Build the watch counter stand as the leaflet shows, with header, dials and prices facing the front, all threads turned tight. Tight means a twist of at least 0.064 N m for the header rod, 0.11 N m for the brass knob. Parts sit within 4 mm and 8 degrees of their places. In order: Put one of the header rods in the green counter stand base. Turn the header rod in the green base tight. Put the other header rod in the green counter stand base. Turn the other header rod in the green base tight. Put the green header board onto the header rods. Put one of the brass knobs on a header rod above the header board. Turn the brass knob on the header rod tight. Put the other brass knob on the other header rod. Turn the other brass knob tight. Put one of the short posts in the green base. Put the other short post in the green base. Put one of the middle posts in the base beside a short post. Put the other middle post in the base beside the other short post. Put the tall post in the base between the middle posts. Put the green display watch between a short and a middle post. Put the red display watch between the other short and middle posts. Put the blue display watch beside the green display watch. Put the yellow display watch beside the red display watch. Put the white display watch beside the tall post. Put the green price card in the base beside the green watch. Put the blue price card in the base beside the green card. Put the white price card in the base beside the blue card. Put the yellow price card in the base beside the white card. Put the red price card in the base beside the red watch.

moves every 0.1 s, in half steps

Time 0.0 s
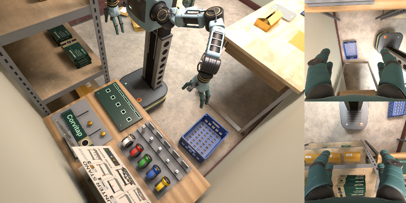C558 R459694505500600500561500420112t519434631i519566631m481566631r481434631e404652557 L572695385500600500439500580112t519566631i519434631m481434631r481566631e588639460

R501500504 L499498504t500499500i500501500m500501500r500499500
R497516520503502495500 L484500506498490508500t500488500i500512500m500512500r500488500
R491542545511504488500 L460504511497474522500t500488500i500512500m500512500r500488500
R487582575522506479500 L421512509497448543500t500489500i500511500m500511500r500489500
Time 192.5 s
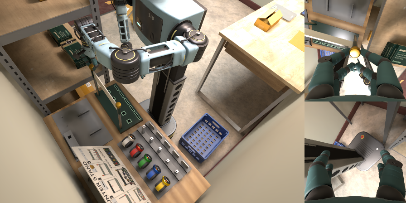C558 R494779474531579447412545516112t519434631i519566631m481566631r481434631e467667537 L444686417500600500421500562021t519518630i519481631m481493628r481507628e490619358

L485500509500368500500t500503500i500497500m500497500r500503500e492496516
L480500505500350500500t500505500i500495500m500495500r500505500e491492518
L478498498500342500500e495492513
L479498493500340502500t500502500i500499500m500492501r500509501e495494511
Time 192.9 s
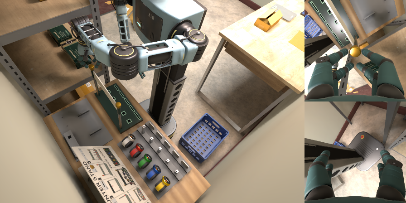C558 R494779475531579447412545516112t519434631i519566631m481566631r481434631e467667537 L441686418501600500400501491030t519522631i519476631m481489628r481511628e489618361

L481498487500340502500m500491502r500510502e496498507
L484498483500340502500m500491503r500509503e499492504
L488498481500342500500t500501500m500493502r500507502e500490502
L491500477500340500500
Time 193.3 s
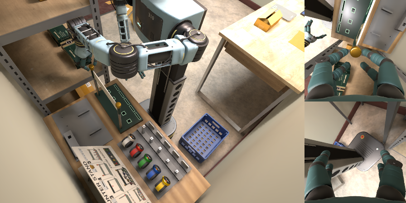C558 R494779474531579447412545516112t519434631i519566631m481566631r481434631e467667537 L437686416500600500453500412030t519523631i519477631m481479630r481521631e489617361

L496500476500340500500m500497501
L502498476500340500500e507488489
L508498475500340500500
L515498475500340502500
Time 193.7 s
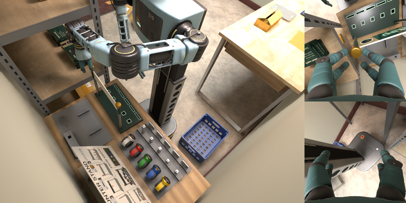C558 R494779474531579447412545516112t519434631i519566631m481566631r481434631e466667537 L437686412500600500538500408031t519524631i519477631m481477631r481523631e490616359

L518500478500340500500e513484481
L521500483500340500500e513484483
L524498487500340500500e512478486
L527498492500340500500e511478488
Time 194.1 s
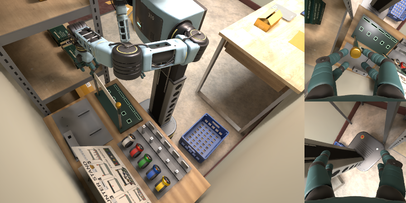C558 R494779474531579447412545516112t519434631i519566631m481566631r481434631e467667537 L440686409500600500596500471031t519524631i519477631m481477631r481523631e492613357

L528498497500340500500e508478494
L528498503500340500500e507478496
L527500509500342500500e504480501
L525498515500342500500e500478508
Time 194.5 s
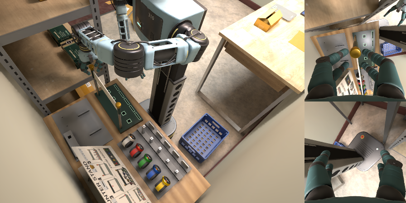C558 R494779474531579447412545516112t519434631i519566631m481566631r481434631e466667537 L444686410500600500584500555031t519524631i519477631m481477631r481523631e493609356

L522500518500344500500t500496501i500505500m500505500r500496501e499476512
L516498518500360500500
L511500515500388500500t500496500i500505500m500506500r500495500
L507498506500452500500t500499499i500502499m500502499r500498499
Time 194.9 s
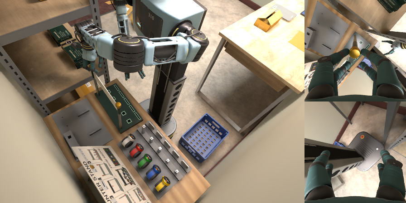C558 R494779474531579447412545516112t519434631i519566631m481566631r481434631e466667537 L445686412500600500531500595024t519520631i519479632m481481631r481519631e493606357

L503500497500518500500t500496499i500508498m500506498r500494498
L499498487500582500500t500492497i500514495m500512495r500488495
L494500482500622500500t500488496i500521492m500517493r500482493e503518486
L488498482500644500500i500520492r500486494e501522490
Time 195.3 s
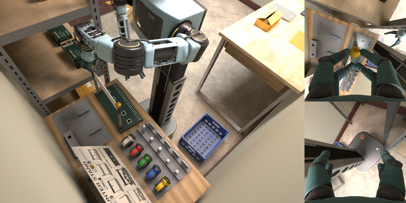C558 R494779474531579447412545516112t519434631i519566631m481566631r481434631e466667537 L445686411500600500554500584020t519518630i519481631m481492627r481508627e493608356

L485498484500654500500t500488496i500521492m500509497r500491497e500520494
L482498489500656500500m500507497r500493497e497522497
L479500493500658500500e493522504
L478500498500658500500i500519492m500506497r500494497e492518508
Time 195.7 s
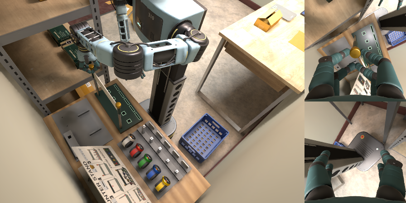C558 R494779474531579447412545516112t519434631i519566631m481566631r481434631e467667537 L441686409500600500600500505020t519518630i519482631m481494627r481506627e493611356

L478500505502658500500
L481500510502656500500t500489496i500517493m500505498r500495498
L482500514500656500500m500504498r500496498
L485500519500658502500i500516494e487516519
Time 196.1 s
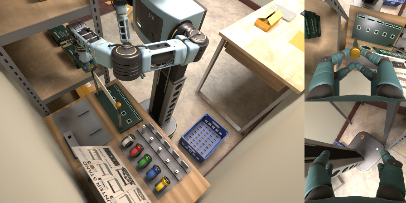C558 R494779474531579447412545516112t519434631i519566631m481566631r481434631e466667537 L438686410500600500576500435020t519518630i519482631m481494627r481506627e491615357

L488498522500658502500t500490497e489512518
L494498523500658500500e489506520
L500500525500656500500
L506500526500656500500
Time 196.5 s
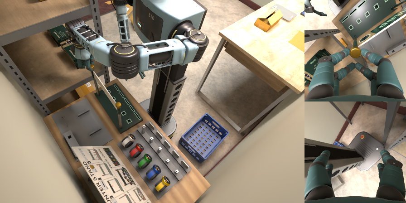C558 R494779474531579447412545516112t519434631i519566631m481566631r481434631e467667537 L437686414500600500489500401020t519518631i519482631m481494627r481506627e489617360

L510500525502658500500e493510511
L515500522502658500500e497506505
L520500519502658500500e500504500
L523500516500658500500m500503499r500496499e500506498
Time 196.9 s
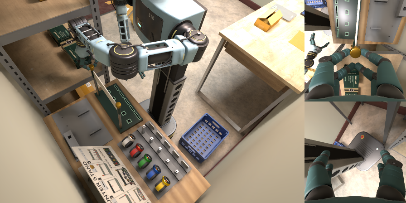C558 R494779474531579447412545516112t519434631i519566631m481566631r481434631e467667537 L439686417500600500417500444020t519518631i519482631m481494627r481506627e489618361

L526500511500658500500e504506491
L527500507500658500500e505508489
L529500501502654500500i501515495r500497499e508502484
L525500498502638500500
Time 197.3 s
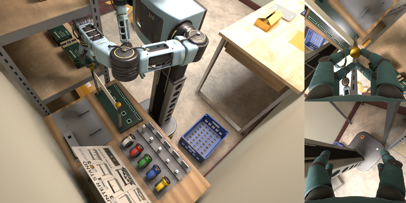C558 R494779474531579447412545516112t519434631i519566631m481566631r481434631e467667537 L442687418500600500401500517020t519518631i519482631m481493627r481506628e490619360

L522500495502614500500t499491497i501514495m500502499r500498499
L515500498500576500500t499492497i501514495m500501499r500499499
Lt499493498i501513496m500501500
Lt500493498i501513496m500501500r500500499
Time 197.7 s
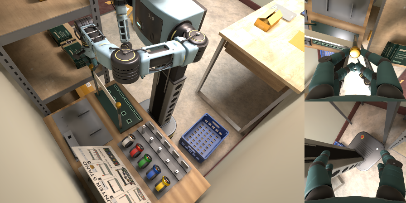C558 R494779474531579447412545516112t519434631i519566631m481566631r481434631e466668537 L444687417500600500422500563020t519517630i519481631m481493628r481507628e491619358

Li501514495r500499499
Li501514495
hold
L503500503500484500500t500496499i500507498r500499500
L499500506500456500500t499500500i500499500m500500499r500501500
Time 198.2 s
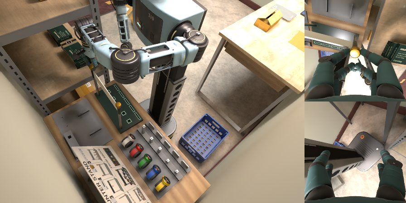C558 R494779474531579447412545516112t519434631i519566631m481566631r481434631e466668537 L444686417500600500422500563021t519518631i519481631m481493628r481507627e491619358

L494500509500420500500t500502500i500498500m500498500r500502500
L488500507502384500500t500504500i500496500m500495500r500504500e492494515
L483500504502360500500t500506500i500496500m500489502r500509502
L478498498500346500500m500488502r500511502
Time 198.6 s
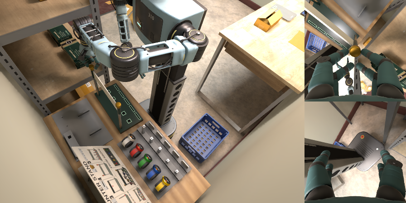C558 R494779475531579447412545516112t519434631i519566631m481566631r481434631e466668537 L442687418500600500403500525027t519521631i519478632m481490628r481510628e490619360

L479498493500342500500t500502500i500499499m500490502r500510502
L480498489500340500500m500493502r500508502e496494509
L483498485500340502500e499490504
L486498482500340502500e500488502
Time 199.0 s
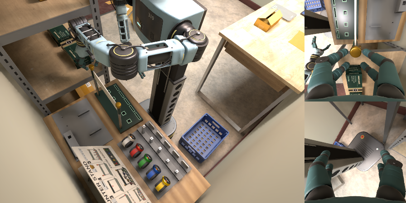C558 R494779474531579447412545516112t519434631i519566631m481566631r481434631e466667537 L438687417500600500418501442032t519524631i519476631m481478630r481521630e489618361

L491498477500340500500e503492495
L496500474500340500500e504492493
L503500474500340500500m500499500e507492487
L506500475500340500500e507490487
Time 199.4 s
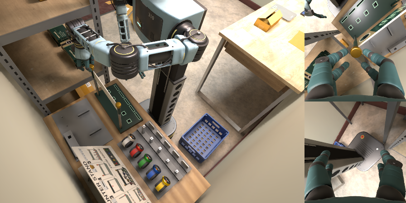C558 R494779474531579447412545516112t519434631i519566631m481566631r481434631e467667537 L437687414500600500504500400032t519524631i519476631m481477631r481523631e490617360

L512498476500340500500e510486484
L518498478500340500500e510484484
L521498483500340500500e513482483
L526498486500340500500e512480485
